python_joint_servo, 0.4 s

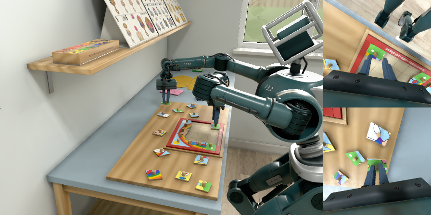R joints 100 28 -107 52 -75 86 -89, 613 -259 853, 0 1 -100, 93 37 0, 11. L joints 103 -2 -97 100 -78 81 -63, 321 -98 848, 0 -1 -100, -29 96 -1, 30. Torso joints 257. Base. Camera 262 1169 1409, 24 -90 -38, -96 -26 2
right.servo_j([1.749, 0.487, -1.864, 0.910, -1.308, 1.506, -1.558])
right.gripper.move(0.011)
left.servo_j([1.800, -0.031, -1.688, 1.742, -1.369, 1.408, -1.105])
left.gripper.move(0.030)
torso.move(0.257)
base.move(0.000, 0.000, 0.000)

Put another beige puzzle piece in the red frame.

right.servo_j([1.884, 0.605, -1.925, 1.388, -1.281, 1.456, -0.810])
right.gripper.move(0.000)
left.servo_j([1.812, 0.225, -1.689, 1.851, -1.364, 1.442, -1.249])
torso.move(0.256)
